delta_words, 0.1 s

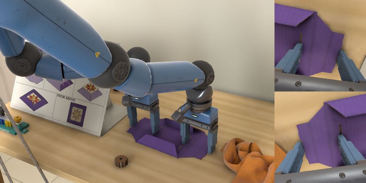R 129 698 967, -1 100 1, -80 -2 60, 74. L -27 697 1082, 3 100 -2, -80 3 60, 76. Base. Camera 710, -3 47 88, 100 7 0

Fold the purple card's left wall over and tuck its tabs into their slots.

R left 1 down 6 tipaway 0 open 1 L right 7 up 2 near 4 tipaway 0 close 1 B500500501
